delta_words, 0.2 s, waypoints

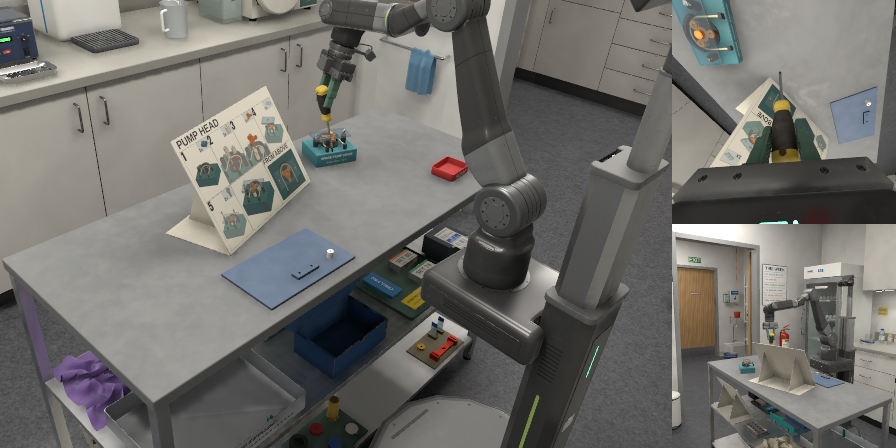R 7 631 1568, -27 95 -15, 49 0 -87, 33. Base. Camera 901, 3 54 84, 100 -6 0

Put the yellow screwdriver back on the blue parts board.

R left 24 down 5 near 57 tipaway 4 ccw 4 tipright 6 close 32 B500500500
